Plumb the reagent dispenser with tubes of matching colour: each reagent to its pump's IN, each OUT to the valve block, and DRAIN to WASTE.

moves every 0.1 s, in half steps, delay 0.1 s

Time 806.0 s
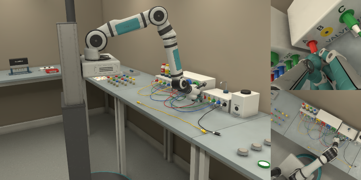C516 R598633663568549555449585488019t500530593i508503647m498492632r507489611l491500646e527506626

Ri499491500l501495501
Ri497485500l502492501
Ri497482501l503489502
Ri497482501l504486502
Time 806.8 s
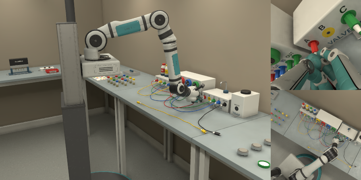C516 R598633663570542557454588491018t500530592i509504646m497492632r507489612l491500646e528508625

R498496497490500518500
R498496497490500515500i502497501l504498499
hold
Rt500499506
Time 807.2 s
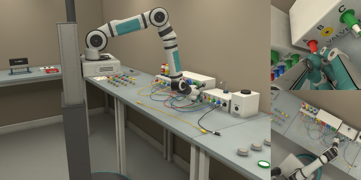C516 R598633663566551555447583486018t500529592i511501647m498492632r507489612l491498647e527503626

Rt500499507i500499500
Rt500499507i502495500l497499500
hold
Rt500498504r503498494
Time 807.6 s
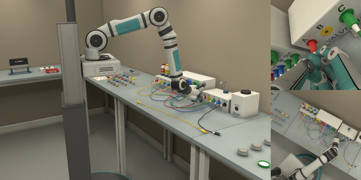C516 R598633662566552555447583486018t500530593i512496647m497492632r507489613l488498647e527503626

Rt500497504i503498500r503498494l497499500
Ri503499500l497498500
Ri503499500
Ri501500499l499499500
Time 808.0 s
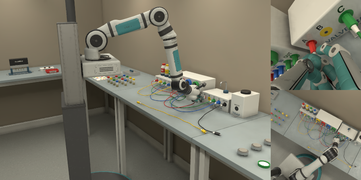C516 R598633662566552555447583486018t500529593i515495646m498492632r507489612l486496647e526503626

Rt500498506l499499500
Rt500499507
Rt500499507
Rr502498495
hold
Rt500498504l499500499
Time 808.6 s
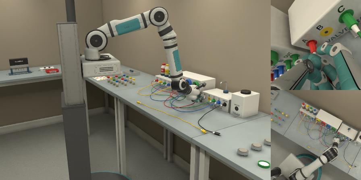C516 R598633662566552555447583486018t500530593i515495646m497492633r507489613l485495647e526503626

R496496498501502502500t500498506r506494481
R484486493502506503500
R473474486503510510500t500498507
R465468484507524519500r505494482
R462468483511536531500
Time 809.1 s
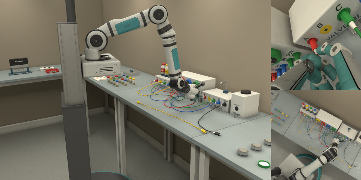C516 R595629660566554552442581491019t500530593i515495646m498492632r508489611l484495646e524496626

R458472488514544536500
R454476490514548536500
R451482496516550535500
R447488501517550536500
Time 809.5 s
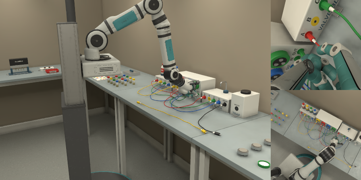C516 R585625658566566536425563521018t500530592i515495646m497492632r507489611l484495646e516484632

R445494505517550536500
R446498507518550534500
R447498508517550532500
R447498508517552532500
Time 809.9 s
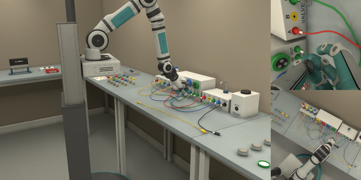C516 R572624659557579521428536560019t500530593i515495646m497492632r508489611l484495646e509476638

R446498507517552529500
R448500506519552528500
R450500506519552528500
R452500505519552528500
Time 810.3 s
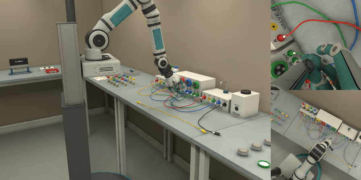C516 R562624660547587513449515585019t500530593i515495646m497492632r508489611l484495646e504472642

R454498504519554528500
R455498503519554528500
R455498503518554526500
R457500502515552526500
